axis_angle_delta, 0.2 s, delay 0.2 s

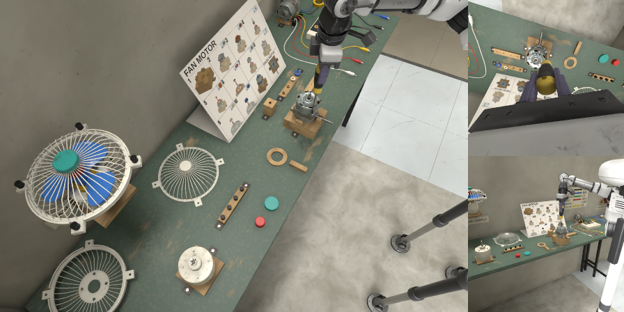R 720 -29 280, 0 0 -100, -47 88 -1, 31. Base. Camera 563 596 913, 31 -39 -87, -84 -53 -6

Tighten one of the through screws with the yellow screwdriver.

position: -0.1 -0.1 -0.4; gripper: 2.1
base: 0.0 0.0 0.0
